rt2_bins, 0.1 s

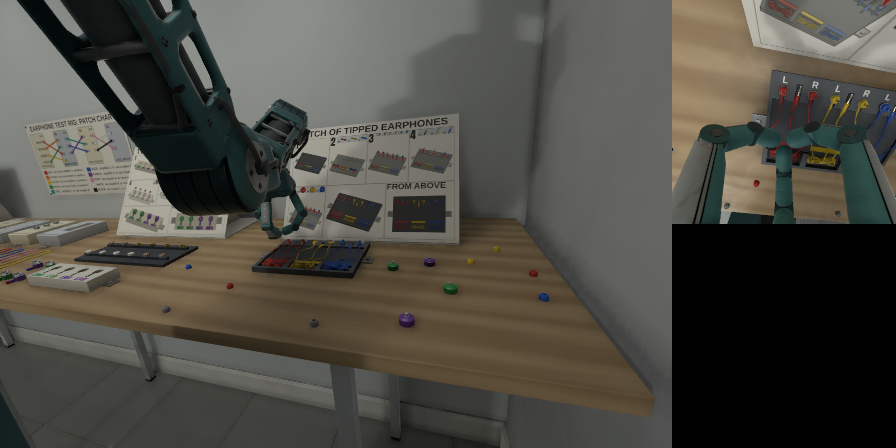R 205 463 46, 0 1 -100, 60 -80 -1, 9, tips 0 -13 136, 11 6 135, -11 6 135. Base. Camera 195 -172 255, 20 93 -30, 97 -24 -10

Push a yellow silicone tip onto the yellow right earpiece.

0 123 116 130 128 128 120 255 128 128 128 128 128 128 128 128 128 128 128 128
